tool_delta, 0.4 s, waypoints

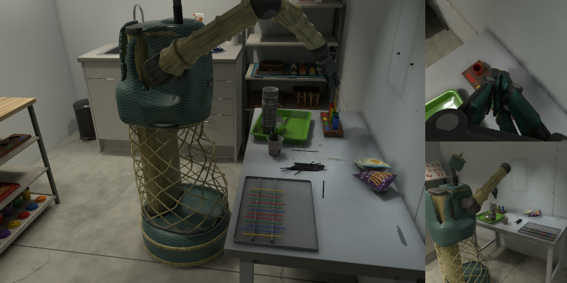R 593 546 1695, 48 85 20, 38 0 -92, 3. Base. Camera 778, -2 45 89, 100 4 0

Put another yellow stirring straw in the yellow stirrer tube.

R474498548500500500502 B500500500
